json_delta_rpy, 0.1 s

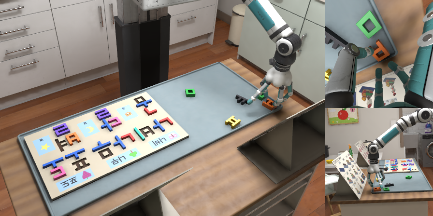R 734 222 857, 0 0 -100, 98 21 0, 46, tips 0 -31 147, 113 -37 129, 18 25 146, -18 25 146, -109 -36 133. Base. Camera 1476 -678 1698, -68 35 -65, 45 89 1

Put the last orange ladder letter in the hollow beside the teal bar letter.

{"arm": {"position": {"x": 0.7, "y": 0.6, "z": -1.5}}}
